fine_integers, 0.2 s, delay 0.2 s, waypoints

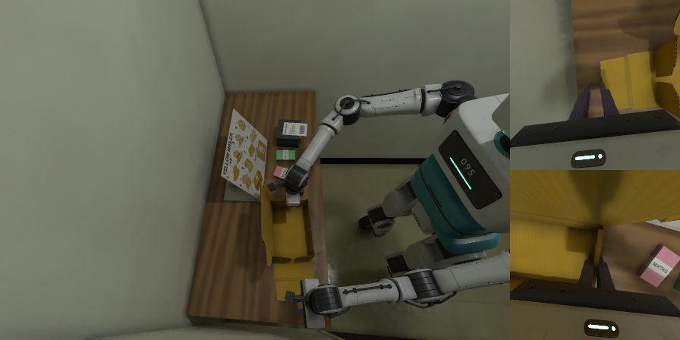R 596 -147 21, 13 -1 -99, -14 -99 -1, 9. L 642 240 47, 27 0 -96, -13 -99 -3, 24. Base. Camera 686 261 1061, 2 -51 -86, -98 15 -11
59634,-14721,2141,31264,-2255,2009,883,64211,24032,4704,-30907,2107,-4318,2400,0,0,0

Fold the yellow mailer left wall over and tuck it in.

59469,-15131,744,31161,-2289,1947,412,64331,23940,2607,-30919,2116,-4172,2400,6,-6,-1
